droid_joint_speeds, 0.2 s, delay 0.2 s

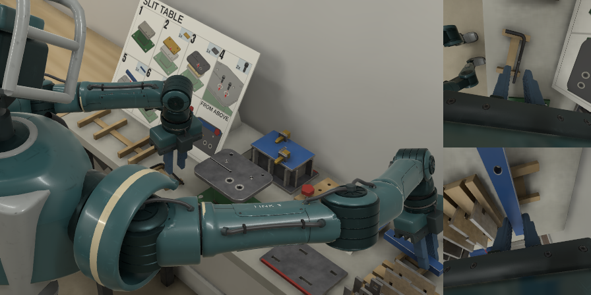R joints 89 54 -111 57 -98 78 115, 510 -560 50, -10 -34 -93, 95 -32 1, 19. L joints 67 11 -75 77 62 -99 -51, 494 28 46, 2 9 -100, 92 -39 -2, 22. Torso joints 424. Base. Camera -498 -694 1070, 67 40 -62, 52 -86 0

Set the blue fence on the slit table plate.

[0.30, 0.10, 0.15, 0.54, 0.16, 0.32, -0.90, 1.00, 0.00, 0.64, 0.28, 1.16, -0.04, -0.03, 0.42, 0.80, 0.000, 0.000, 0.000, 0.00]
